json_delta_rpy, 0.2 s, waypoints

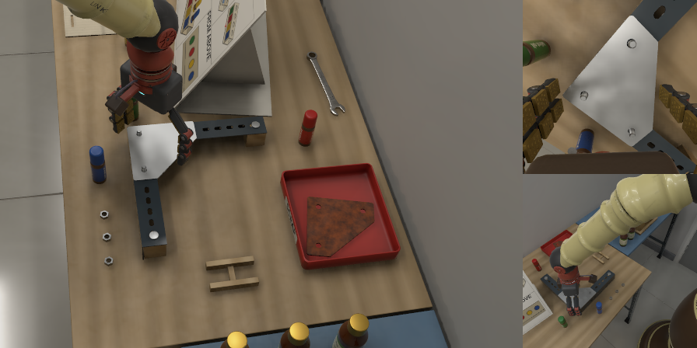R 386 505 49, 0 1 -100, 93 -38 0, 118. Camera 634 -288 1079, -4 60 -80, 97 20 11

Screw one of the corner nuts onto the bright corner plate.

{"arm": {"position": {"x": -0.4, "y": -0.4, "z": 10.1}, "rotation": {"roll": 0.0, "pitch": 0.0, "yaw": 0.5}}}
